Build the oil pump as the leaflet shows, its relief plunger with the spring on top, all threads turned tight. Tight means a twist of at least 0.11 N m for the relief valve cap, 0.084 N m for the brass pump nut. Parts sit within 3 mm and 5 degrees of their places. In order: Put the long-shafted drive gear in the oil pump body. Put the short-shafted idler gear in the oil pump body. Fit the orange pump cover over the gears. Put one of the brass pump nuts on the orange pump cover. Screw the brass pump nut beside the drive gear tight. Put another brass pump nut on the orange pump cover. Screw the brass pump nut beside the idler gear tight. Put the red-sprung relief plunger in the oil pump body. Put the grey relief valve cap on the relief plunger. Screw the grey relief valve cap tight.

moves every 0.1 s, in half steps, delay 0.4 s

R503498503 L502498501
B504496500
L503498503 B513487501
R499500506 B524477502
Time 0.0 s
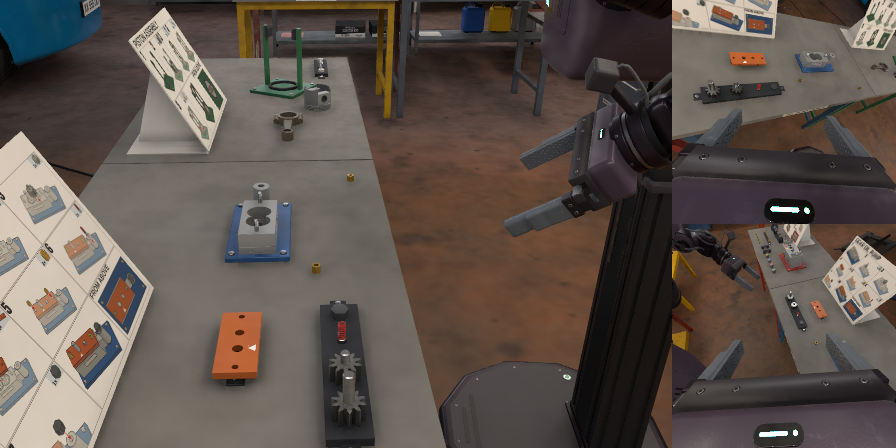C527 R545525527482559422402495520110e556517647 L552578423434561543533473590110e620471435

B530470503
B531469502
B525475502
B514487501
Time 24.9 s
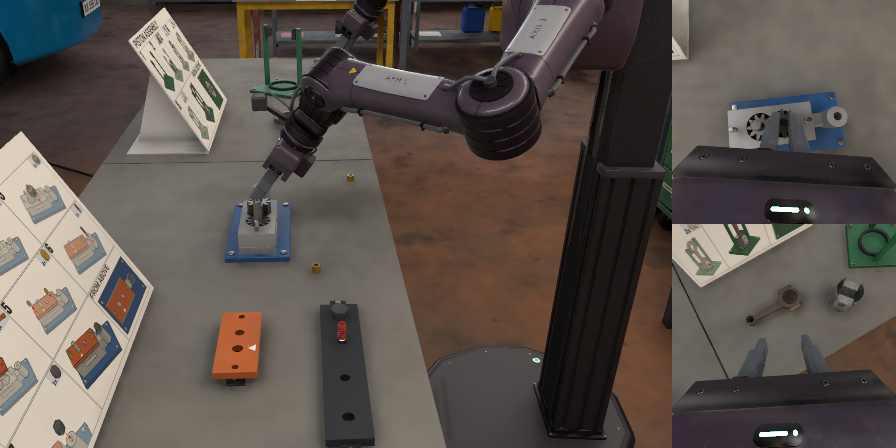C527 R499595655450584522539500592045e590527688 L464623515444582509515500599011e551562448

L503508499
L503508499
L503508499
L503506499
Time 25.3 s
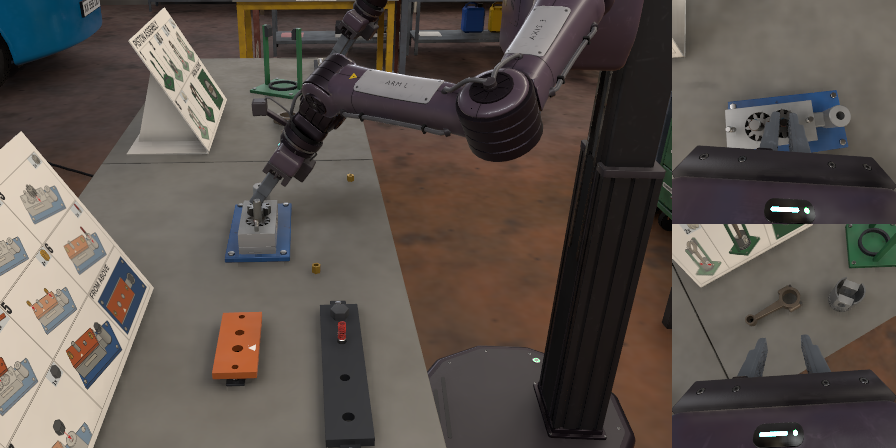C527 R499595655450584522539500592045e590527688 L464625515444582509515500599011e551563448

hold
L503500499
hold
hold
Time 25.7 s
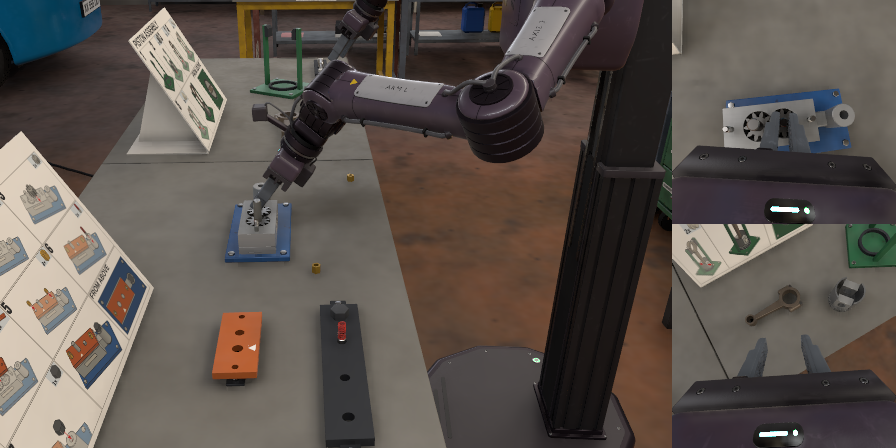C527 R499595655450584522539500592045e590527688 L464627515444582509515500599011e552563448

L503498499500500500511
hold
hold
hold
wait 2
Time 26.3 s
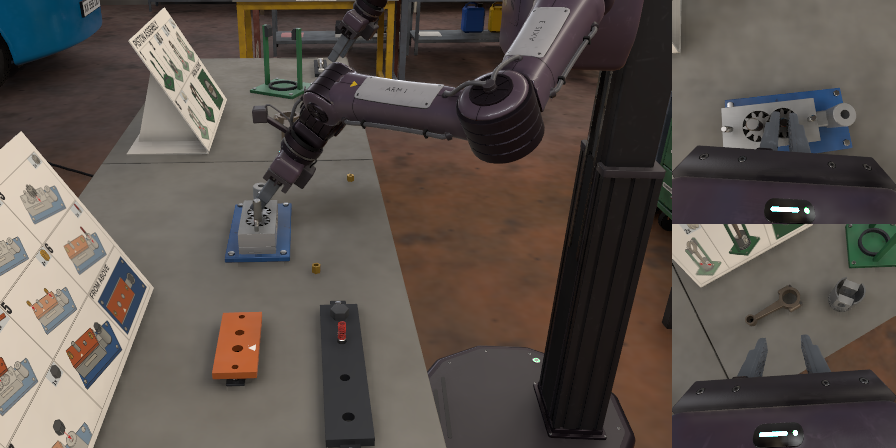C527 R499595655450584522539500592045e590527688 L464628515444582509515500599011e552564448

L501496498
L501478498
L503456499
L502432496500498500500
L501418487502492496500
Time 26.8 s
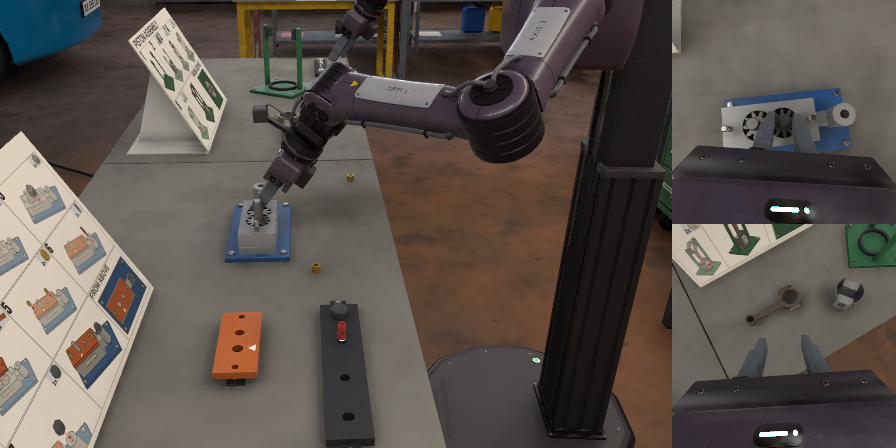C527 R499595655450584522539500592045e590527688 L464628515444582509515500599022e552564448

L502430457504476491500
L505456426507458485500
L506482404506448483500e481464494
L506498395506444483500e482450487
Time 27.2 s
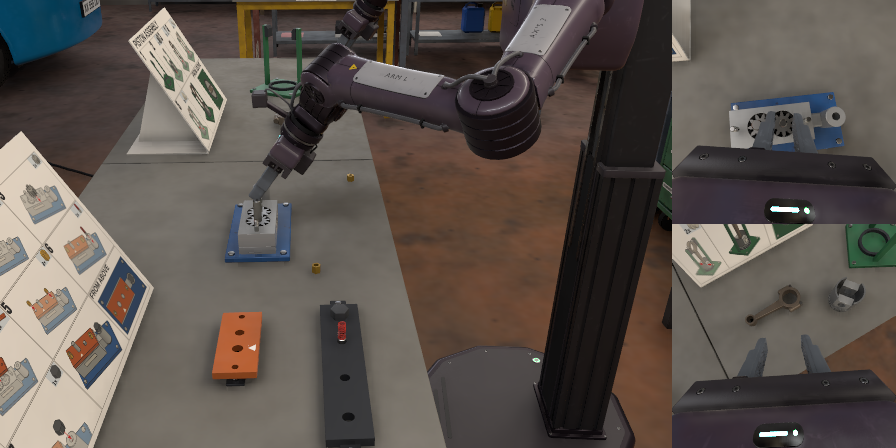C527 R499595655450584522539500592045e590527688 L464619515444582508514500599022e551562448

L505506392503442484500e484448486
L506508395501442487500e484450491
L505506397500442491500e485454493
L506506400497442492500e484458497
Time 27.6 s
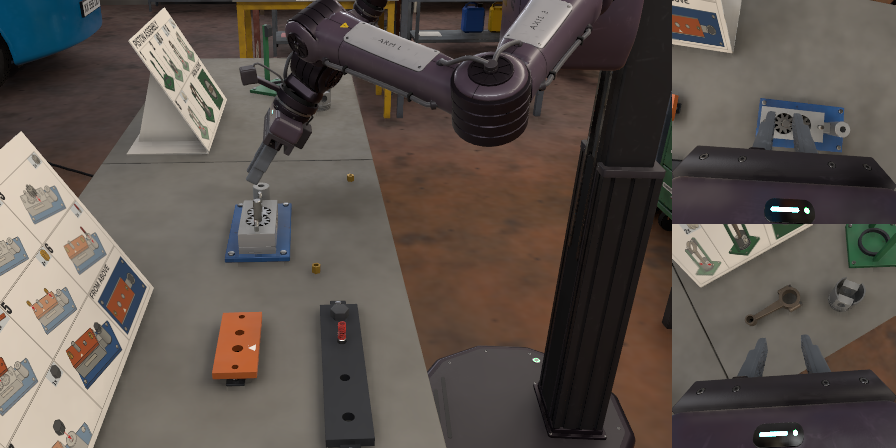C527 R499595655450584522539500592045e590527688 L464609501451587497487496599022e547556447

L508506400496442494500e478456505
L507508402495442496500e477454507
L507508402492442499500e474458513
L508506405488442501500e471470520
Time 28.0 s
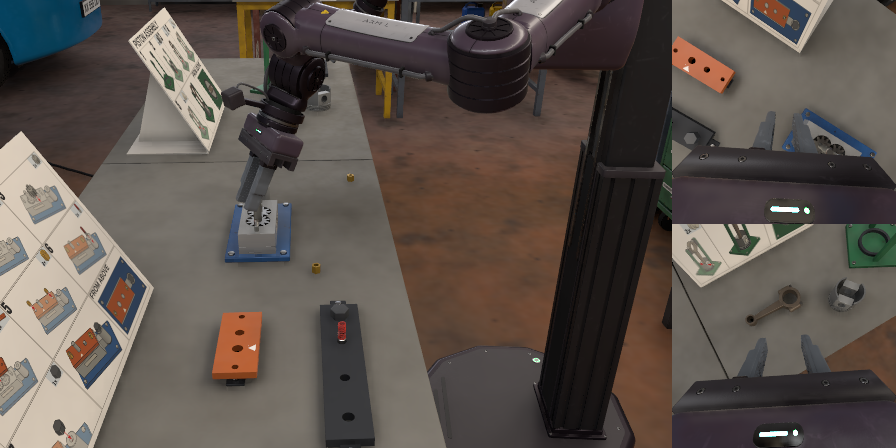C527 R499595655450584522539500592045e590527688 L465610478464591480445497584022e545545444

L508510409486442502500e465478528
L508518416486444502500e463486534
L505526426487452505500e464494536
L506532434486460507500e468508536
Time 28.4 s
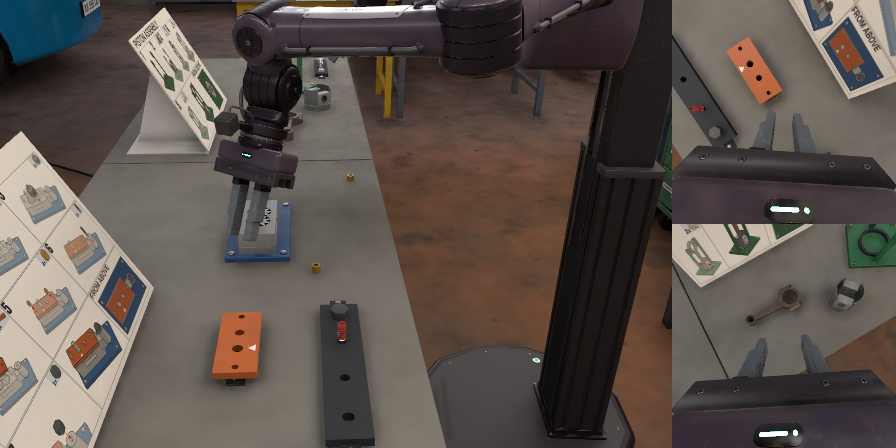C527 R499595655450584522539500592045e590527688 L466613456480591464414502552022e541535444

L505540450489470506500e473520534
L505546469492480503500
L504538486
L503526497499498502500
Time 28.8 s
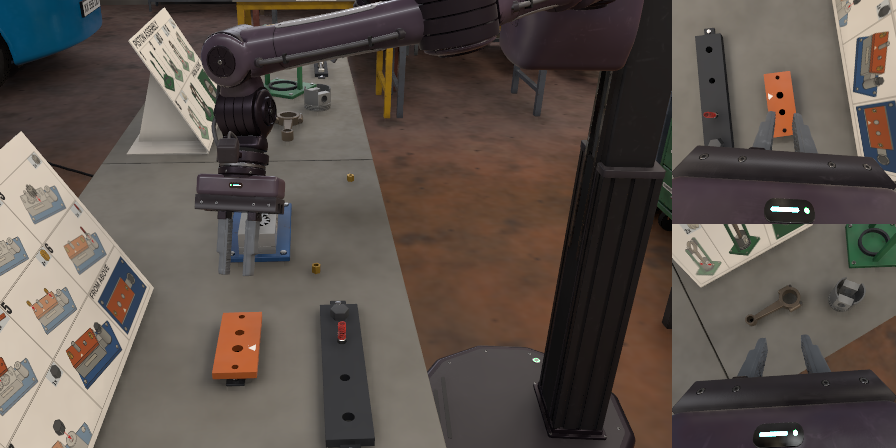C527 R499595655450584522539500592045e590527688 L467617437496587450401503512022e535532450

hold
L502502501
hold
hold
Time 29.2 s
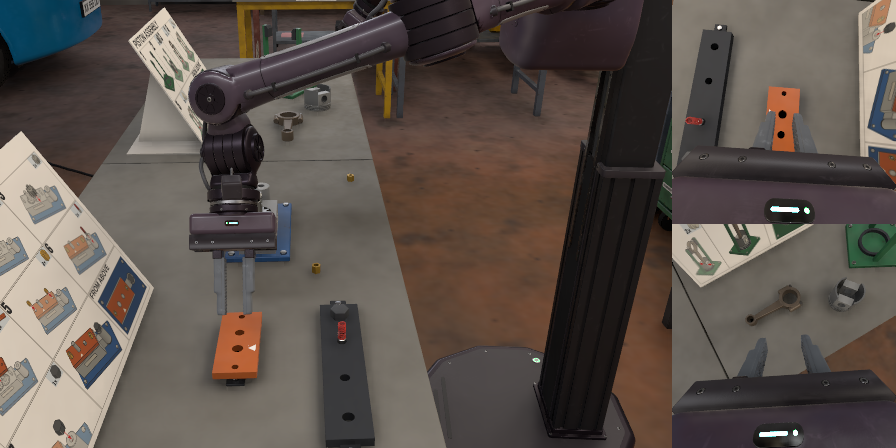C527 R499595655450584522540500592045e590527688 L467626429503583445400500495022e530536456

hold
hold
L504504500500500500540
L504510500500500500540
L504512500500500500540
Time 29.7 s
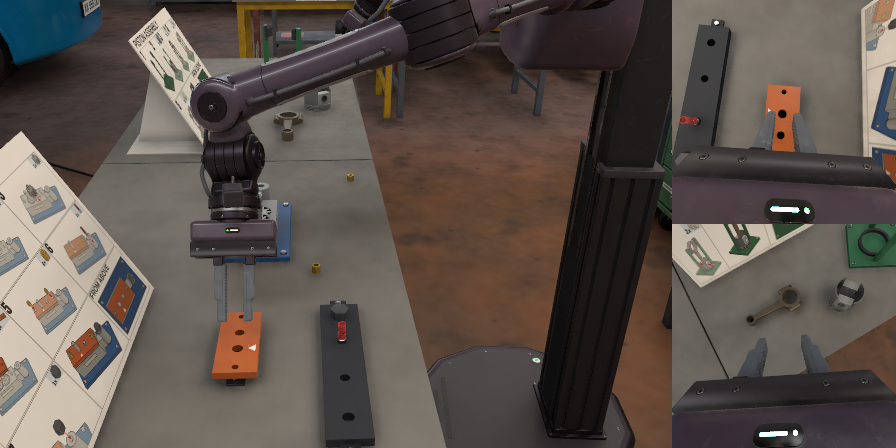C527 R499595655450584522539500592045e590527688 L467628429503583445400500495022e530537456

L504512500500500500540
L504512502500500500540
L502514501500500500529
L502516501
L504520502
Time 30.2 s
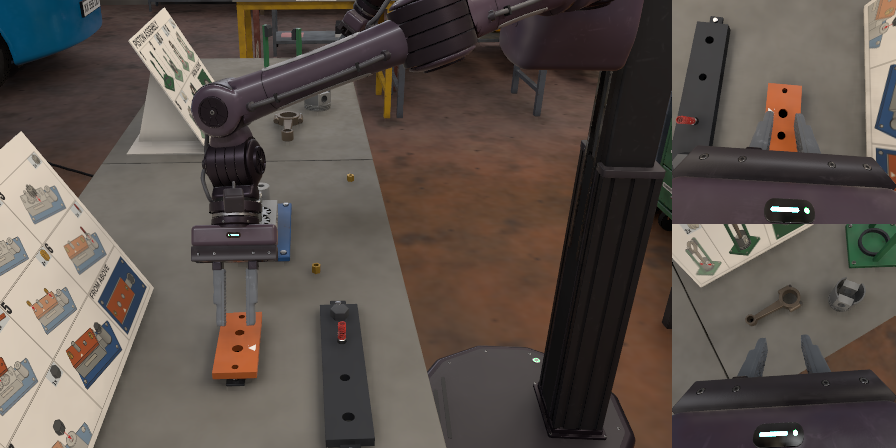C527 R499595655450584522539500592045e590527688 L467630429503583445400500495035e530538457

L504520500
L503518499
L502510501
hold
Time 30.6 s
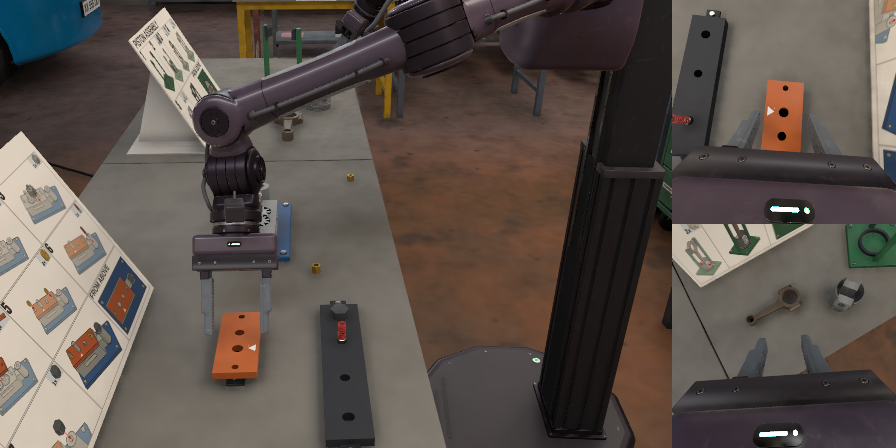C527 R499595655450584522539500592045e590527688 L467633429503583445400500495062e529540459

hold
hold
hold
L503498499500500500460
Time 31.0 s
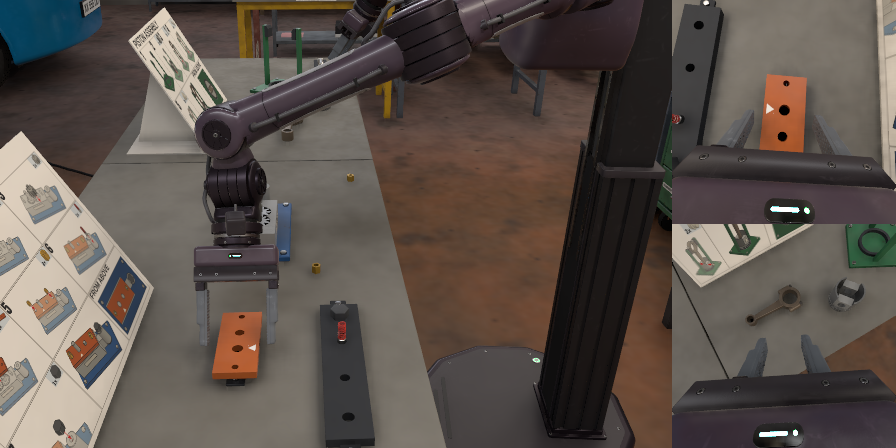C527 R499595655450584522539500592045e590527688 L467637429503583445400500495078e529543460

L503498499500500500460
L504498502500500500460
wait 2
L503498499500500500460
L503498499500500500490
L503498499500500500490
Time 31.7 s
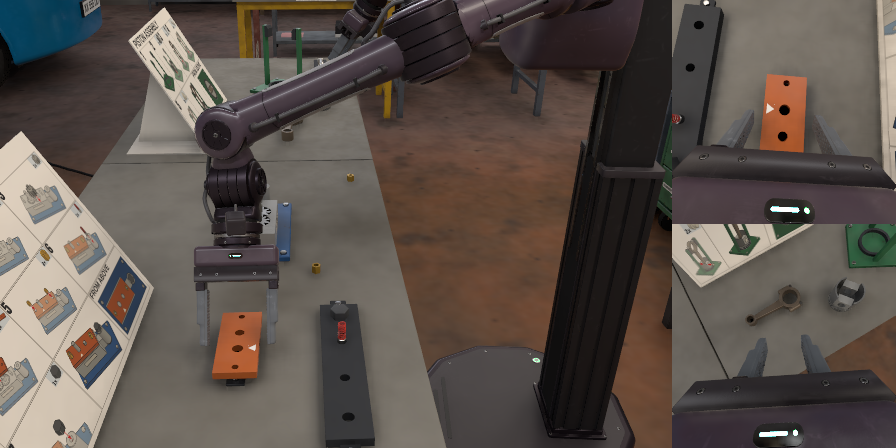C527 R499595655450584522540500592045e590527688 L467637430503583445400500495071e529543460

L504488502500500500490
L503468503
L502446514
L501430536
L500428562e488462508
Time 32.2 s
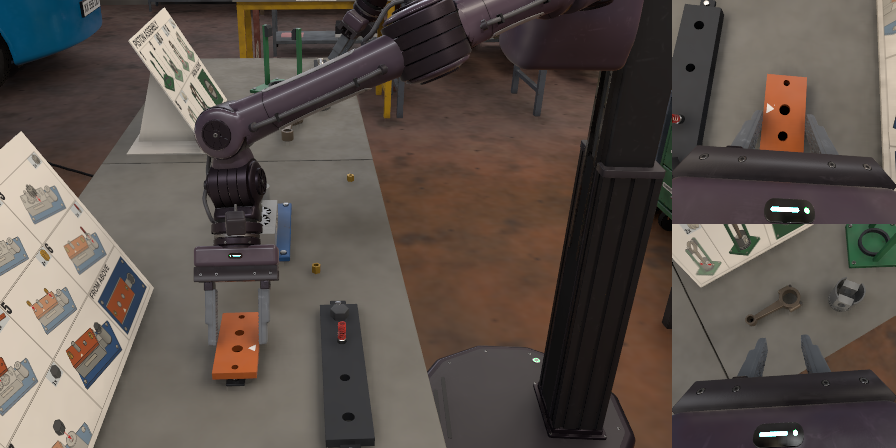C527 R499595655450584522539500592045e590527688 L467637429503583445400500495056e529543460

L499438585500500500500e471446531
L499452598e458436553
Re496502500 L500462606e458438569
L500468606e462450575
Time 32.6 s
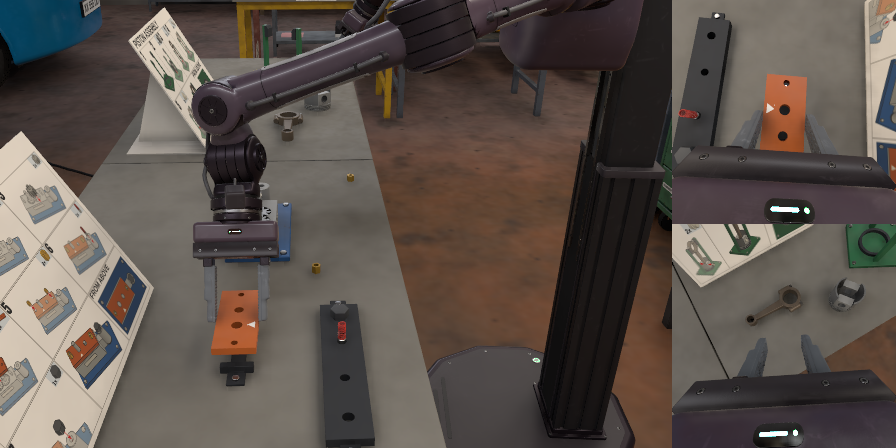C527 R499595655450584522539500592045e590527688 L467627433503583445400500495056e530537457

L500474606e465460583
L500480606e470470585
L499480607e474476591
L499480607e479482594
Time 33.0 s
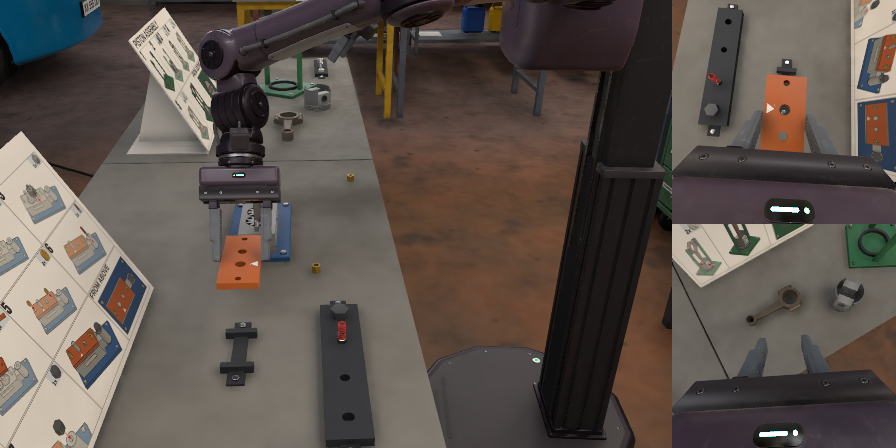C527 R499595655450584522540500592045e590527688 L466617454502584445400500495056e523524466

L499482607e484490598
L499486603e490496599
L499494594e495508592
L500508577e499518585
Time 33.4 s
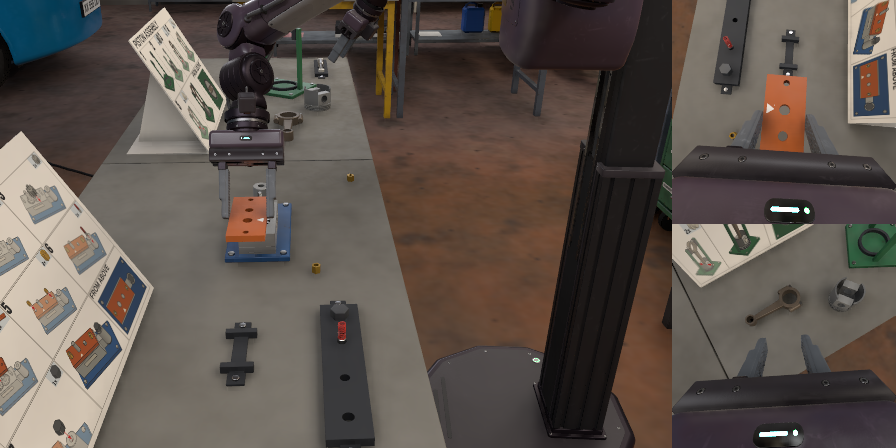C527 R499595655450584522540500592045e590527688 L466612478503583445400500495056e517516483

L502524554e501528566
L502530529
R502498496 L502528510
L502518501
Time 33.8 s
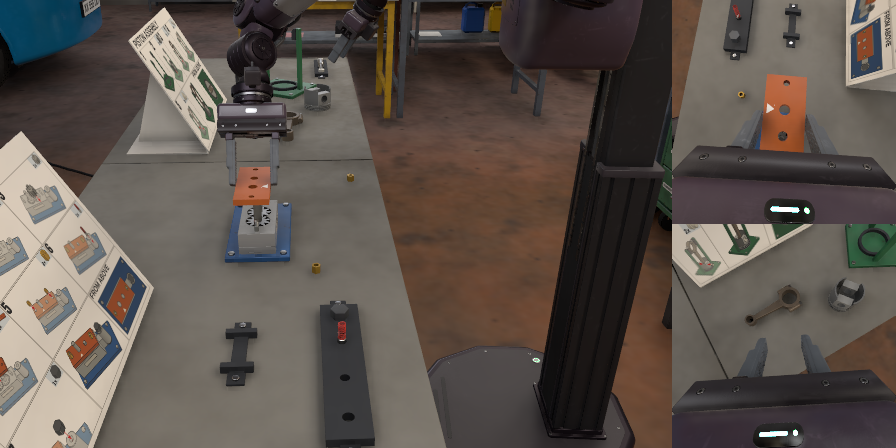C527 R499595656450584522540500592045e590527688 L466609501503583445400500495056e516514503

hold
hold
hold
hold
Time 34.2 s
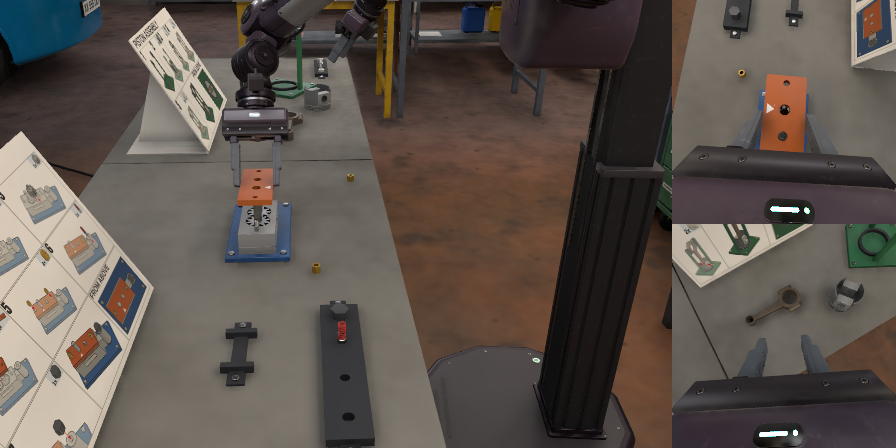C527 R499595655450584522539500592045e590527688 L466616510503583445400500495056e516519512

hold
L504498495
hold
hold
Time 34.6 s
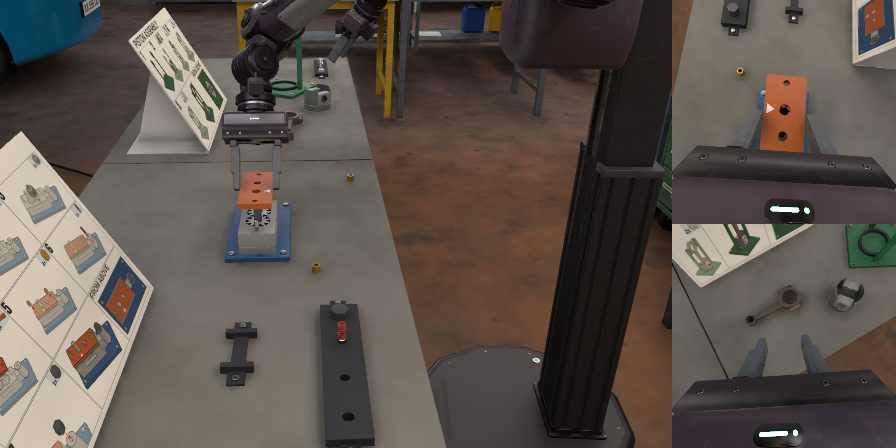C527 R499595655450584522539500592045e590527688 L465616510503584445400500495056e516520512

hold
L503502497
L504506495499498502500
L504506495
L503504497500500500500
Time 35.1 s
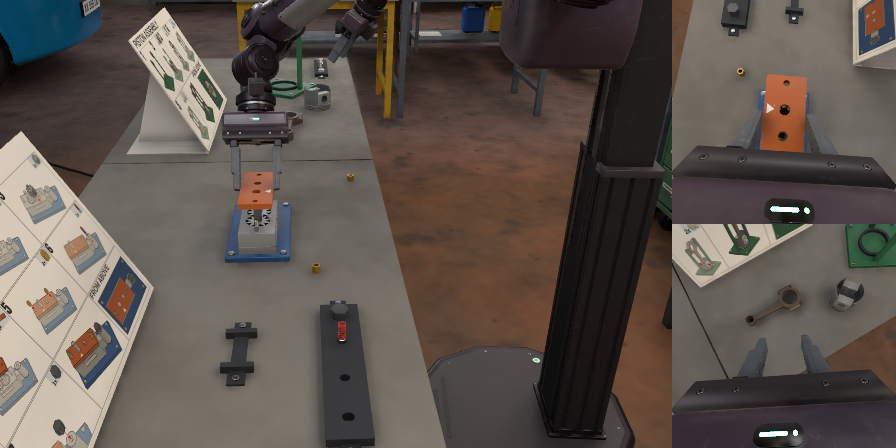C527 R499595655450584522539500592045e590527688 L466617510503584445400500495056e516520512

L503504499
L503504499
hold
hold
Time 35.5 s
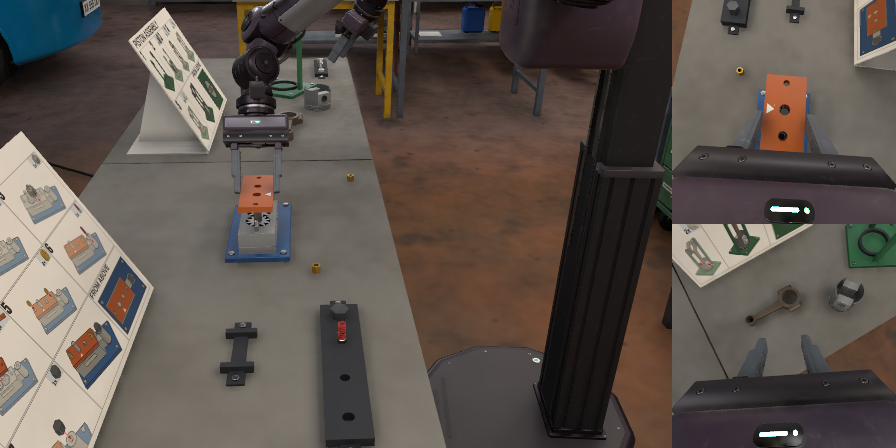C527 R499595655450584522539500592045e590527688 L466618509503583445400500494056e516521512

L503502499
L503500499
hold
hold
L504498495
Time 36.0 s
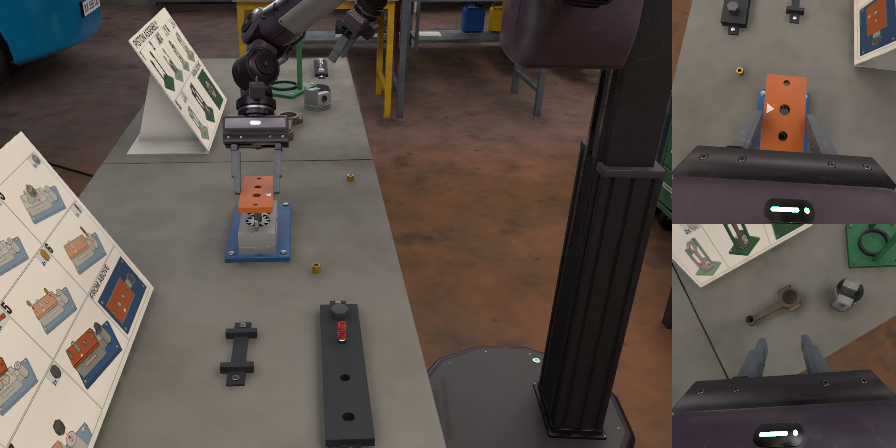C527 R499595655450584522539500592045e590527688 L466618509503583444400500494056e516522513

hold
L504496495
hold
L505498498
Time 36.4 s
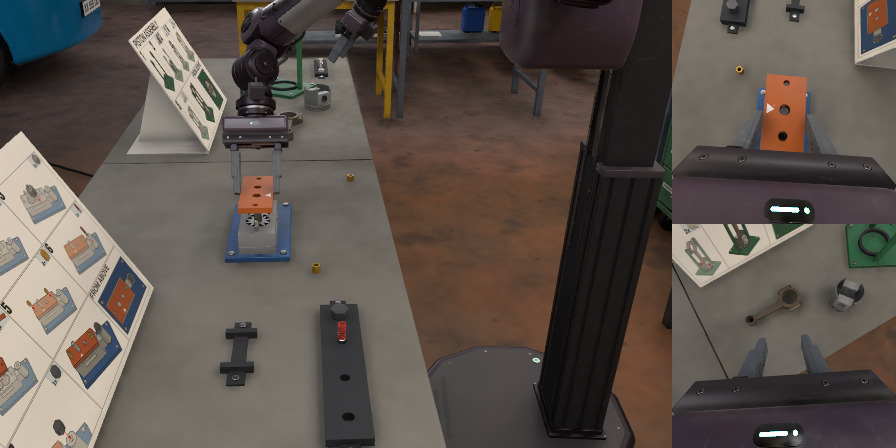C527 R499595655450584522539500592045e590527688 L466618510503583445400500495056e516522513

hold
L504498500
hold
L501498498
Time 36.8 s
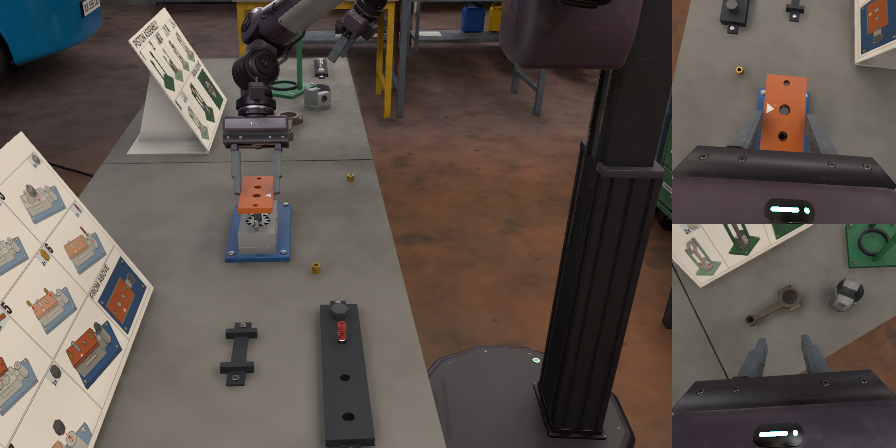C527 R499595655450584522540500592045e590527688 L466618509503583445400500495056e516521512

hold
L502496495
hold
L505498494
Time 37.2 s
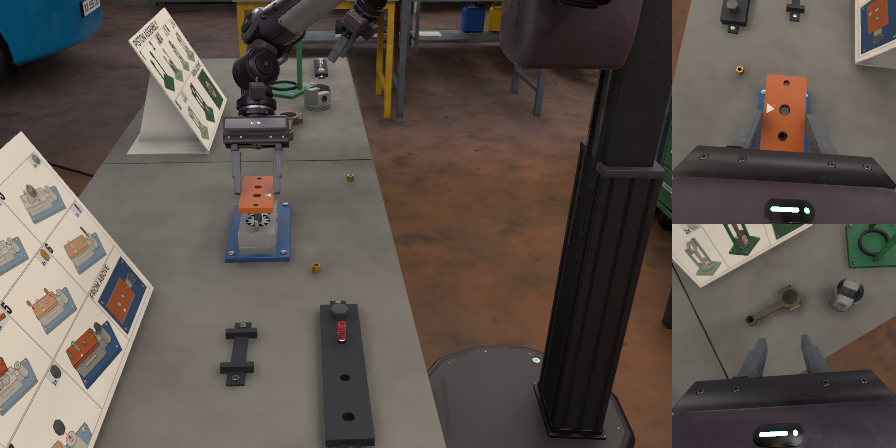C527 R499595655450584522539500592045e590527688 L466618510503583445400500495056e516521512

hold
L505500498
hold
L503502497
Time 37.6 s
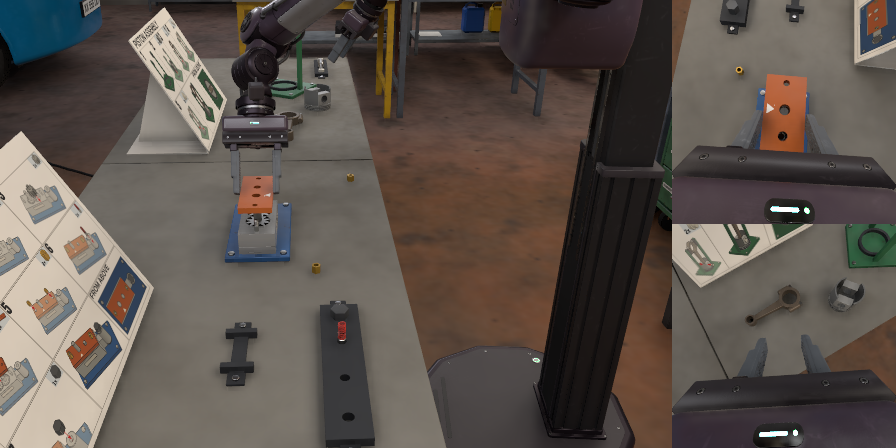C527 R499595655450584522539500592045e590527688 L465618509503583445400500495056e516521512

L503502497
hold
hold
hold
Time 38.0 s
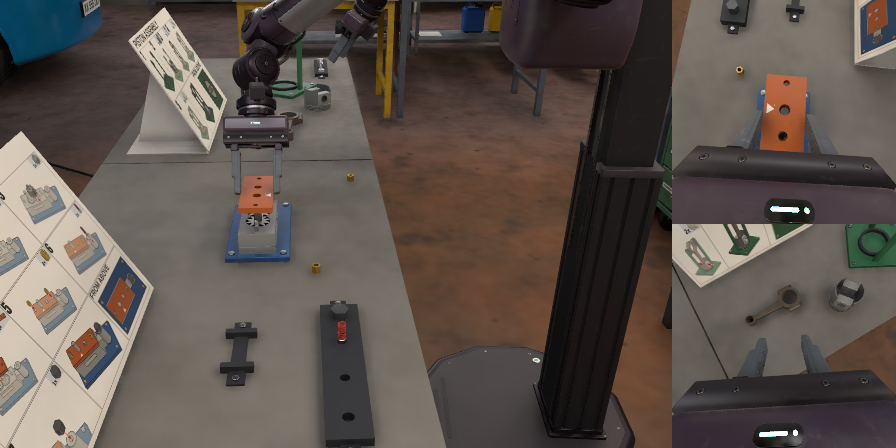C527 R499595655450584522540500592045e590527688 L466618509503583445400500495056e516521512

hold
L503504497
L503512497
L503512497
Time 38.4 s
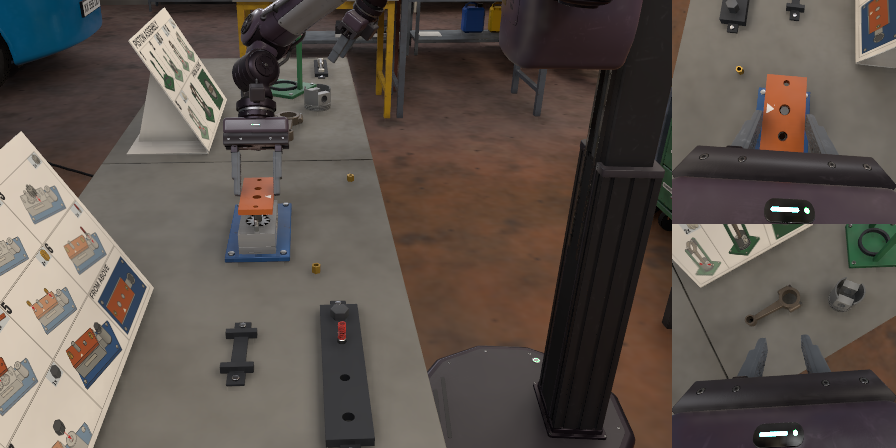C527 R499595655450584522539500592045e590527688 L466619509503583445400500495056e516522512

L503508497
L503508497
L503508497
L503506497
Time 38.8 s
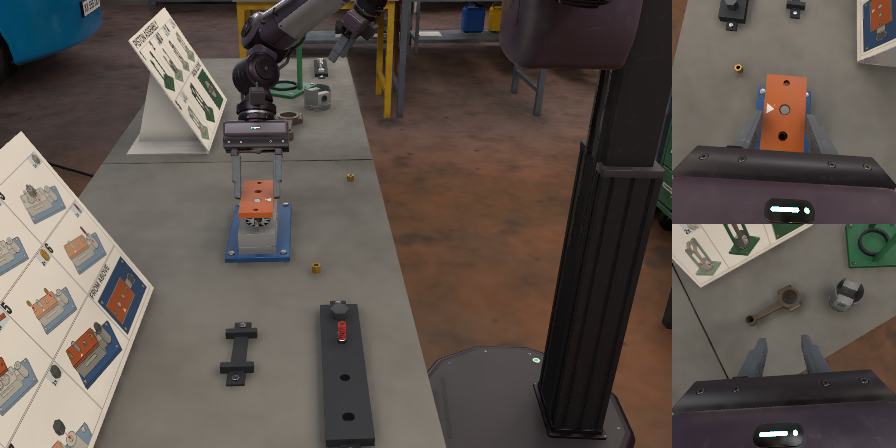C527 R499595655450584522539500592045e590527688 L466621509503583445400500495056e516523513

L503504497
L504508495
L504510495
L504510495
